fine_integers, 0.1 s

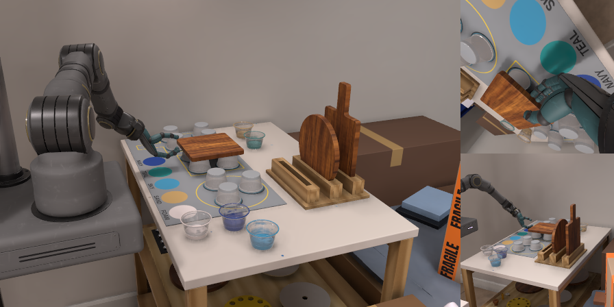R 382 468 79, 100 -1 -1, -1 2 -100, 28, tips 13 19 104, 20 60 105, 5 59 105. Base. Camera 53 -870 616, 33 86 -38, 94 -35 0
38200,46750,7915,-11912,12363,-11963,2796,1257,1898,10427,2045,5963,10529,524,5945,10543,0,0,0

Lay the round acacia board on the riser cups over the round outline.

38251,45740,13125,-12254,14218,-11991,2791,1258,1832,10427,2043,5970,10527,520,5937,10546,-4,-7,1
